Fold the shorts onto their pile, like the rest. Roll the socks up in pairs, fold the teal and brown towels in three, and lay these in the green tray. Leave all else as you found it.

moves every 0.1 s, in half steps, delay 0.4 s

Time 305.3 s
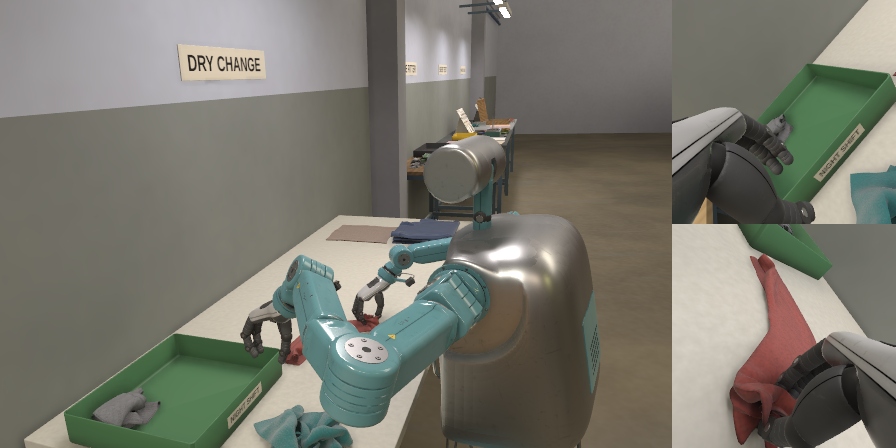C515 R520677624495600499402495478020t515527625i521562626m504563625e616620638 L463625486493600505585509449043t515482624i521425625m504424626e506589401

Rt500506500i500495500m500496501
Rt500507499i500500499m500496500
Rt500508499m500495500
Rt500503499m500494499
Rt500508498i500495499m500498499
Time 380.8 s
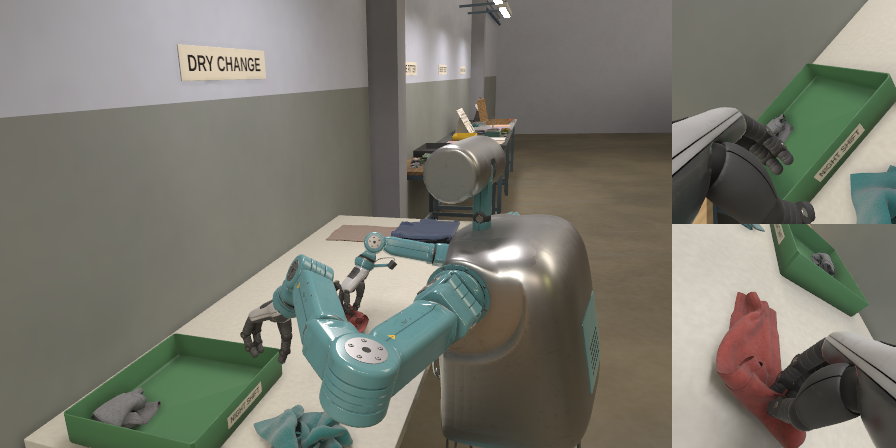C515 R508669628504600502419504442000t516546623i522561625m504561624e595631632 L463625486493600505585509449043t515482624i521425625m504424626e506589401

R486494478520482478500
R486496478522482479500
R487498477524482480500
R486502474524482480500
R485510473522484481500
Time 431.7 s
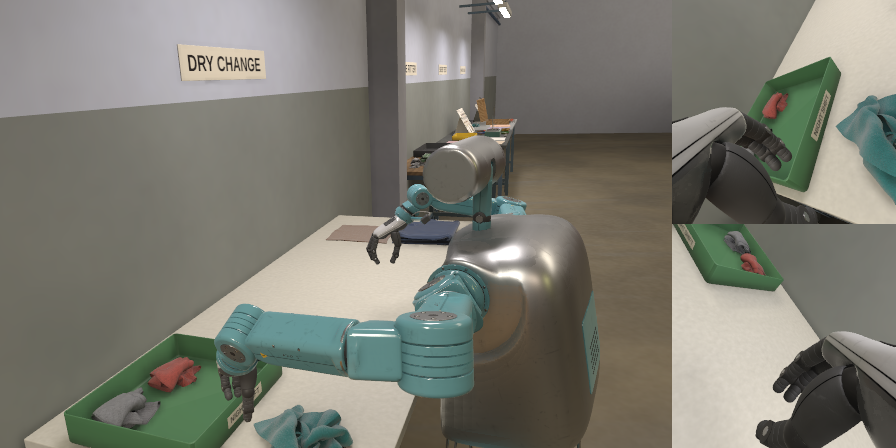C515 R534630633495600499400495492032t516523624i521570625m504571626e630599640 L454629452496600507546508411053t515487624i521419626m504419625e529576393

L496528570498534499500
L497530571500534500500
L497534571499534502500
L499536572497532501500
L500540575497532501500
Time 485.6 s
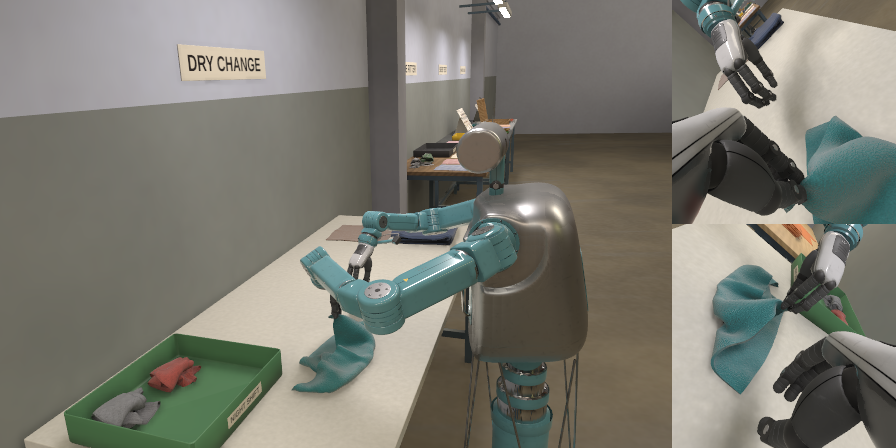C515 R515656639498600497436496423033t516524623i521571625m504572625e585622706 L495655596501600505479506402000t516465625i522452625m506455624e522614510

R490532454 L500502493500480500500
R494532469502502501500 L499502494500480500500
R497536483500502500500 L501502496500482500500
R499538494 L501500496500484500500
R500538500 L499500497500486500500
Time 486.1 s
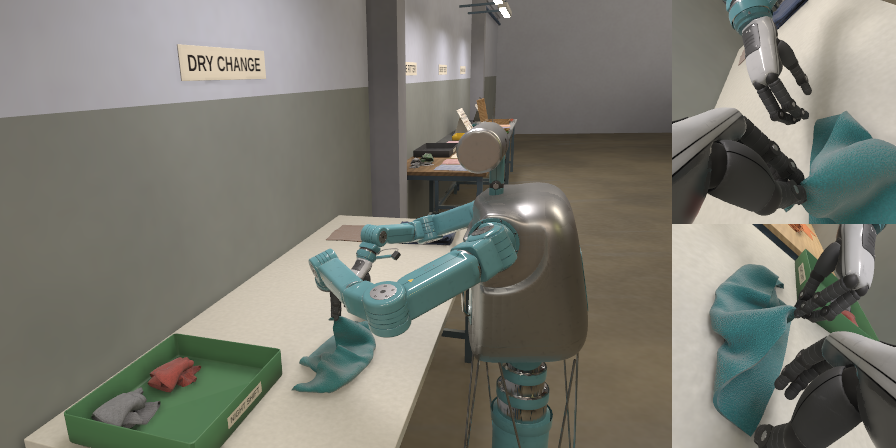C515 R512664624498600497433496426040t515519624i521574625m504574626e578626696 L495655593500600505499505400000t515465625i522452625m506455624e524612504

R500534500 L499500497500488500500
R500522500
hold
hold
hold
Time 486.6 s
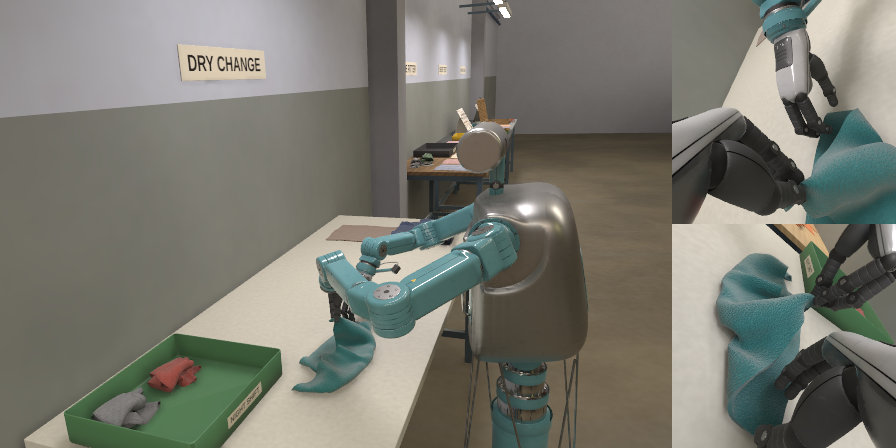C515 R511673621498600497433496426040t515519624i521574625m504574626e578630692 L495655592499600505514505401000t515465625i522452625m506454624e526611501

hold
hold
R500498500
hold
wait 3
R498504499
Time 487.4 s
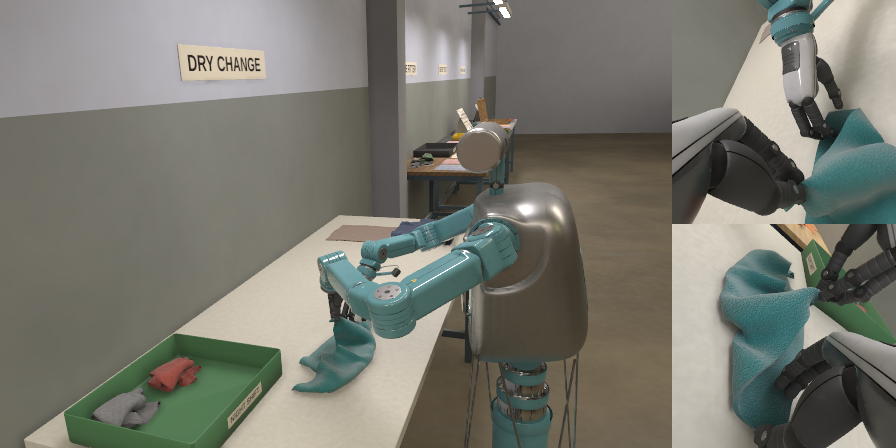C515 R511675621498600497433496426040t515519624i521574625m504574626e578631692 L495655592499600505516505401000t515465625i522452625m506454624e526611500

R498506499
R500508500
R500506500
R500506500
R500506500
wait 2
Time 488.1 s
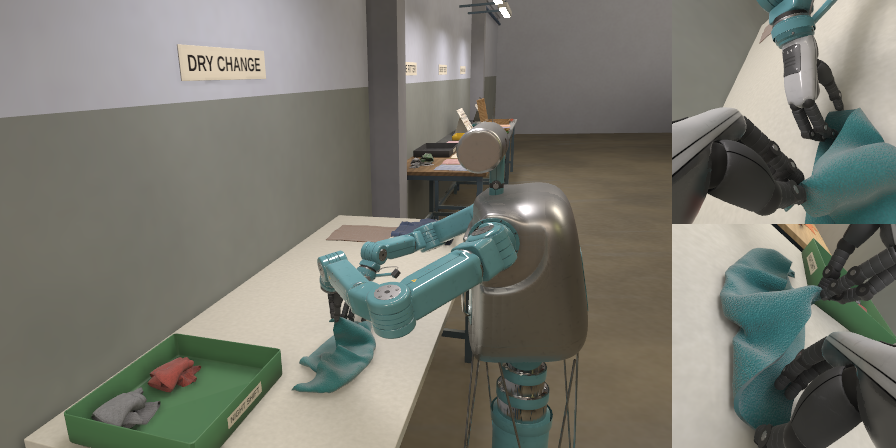C515 R511676621498600497433496426040t515519624i521574625m504574626e578632692 L495655592499600505516505401000t515465625i522452625m506454624e526611500

Rt500502501i500498501m500497500
R500504500t500505501i500496501m500495500
R500506500t500505500i500495500m500495500
Rt500505500i500493500m500495500
Rt500505500i500493500m500495500
Ri500494500m500495500
R500508500t500505500i500493500m500495500
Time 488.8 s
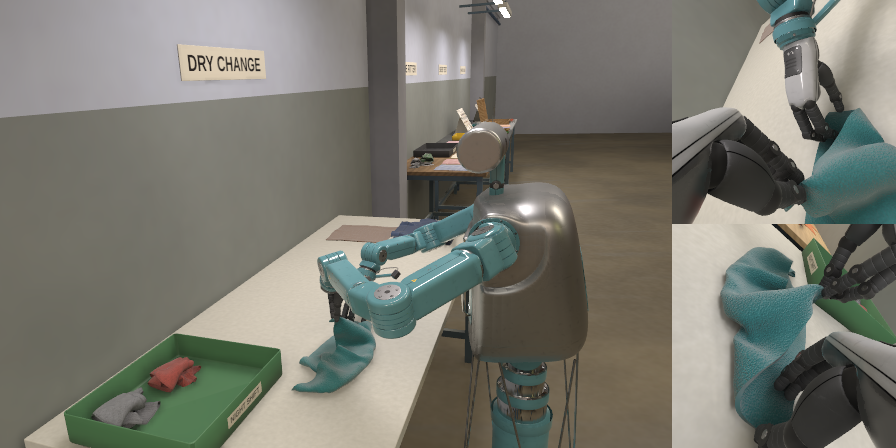C515 R511677621498600497433496426037t515521625i521573626m504572625e579632691 L495655592499600505516505401000t515465625i522452625m506454624e526611500

Rt500505500i500492500m500495500
Rt500505500i500492499m500495500
Rt500505500i500491499m500494500
R502508504t500505500i500492499m500494500
Rt500505500m500495500
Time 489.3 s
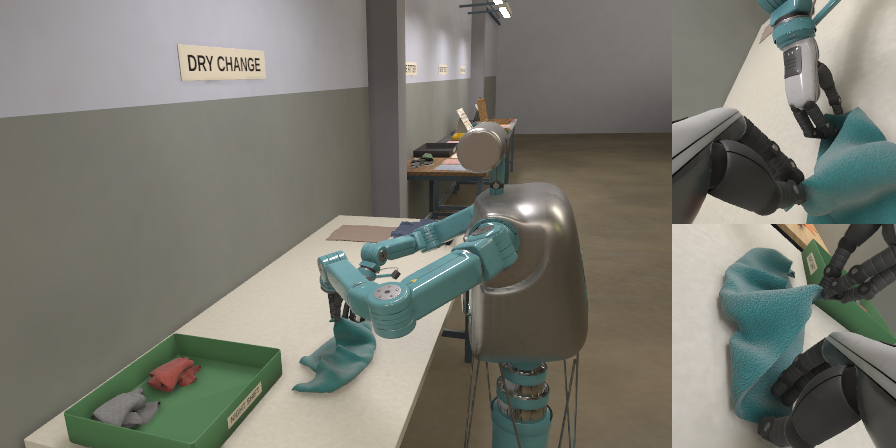C515 R511677621497600497433496426024t515527625i521566626m504565625e578632691 L495655592499600505516505401000t515465625i522452625m506454624e526611500

Rt500506500i500493500m500494500
Rt500506500i500493499m500494500
Rt500507499m500494499
R502508501t500504499i500498499m500493499
Rt501510498i499493498m500497499
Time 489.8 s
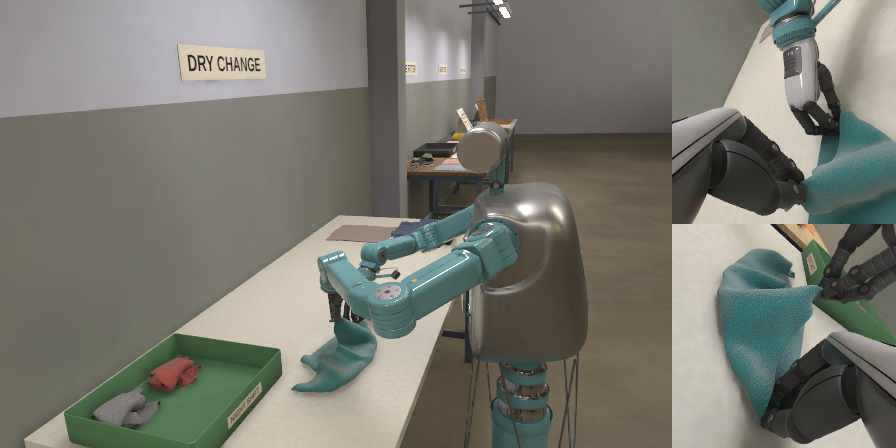C515 R511677620497600497433496426007t515534625i521555626m504557626e578632691 L495655592499600505516505401000t515465625i522452625m506454624e526611500

Rt502522493i499487495m501494497
R502508504t504532487i498481492m501491495
Rt504535484i497478489m501489494
hold
hold
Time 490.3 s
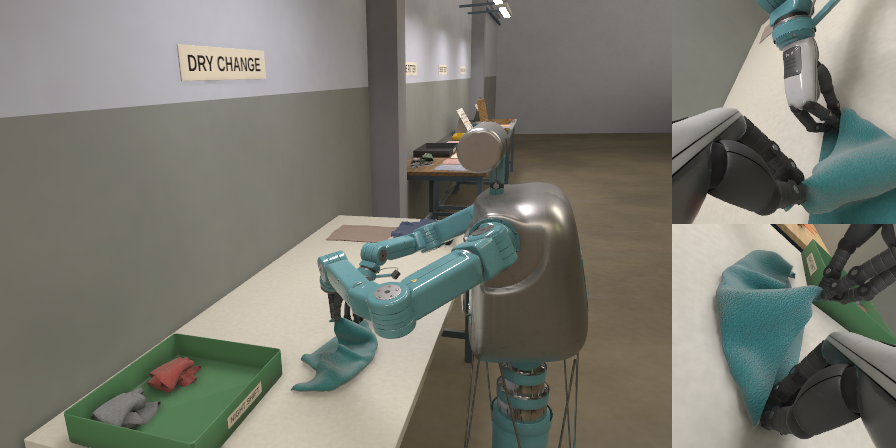C515 R511676620497600497433496426002t515535626i521551626m504552626e578632691 L495655592499600505516505401000t515465625i522452625m506454624e526611500

R500508500i497479490
hold
hold
R500506500
R498508499
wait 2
R498506499
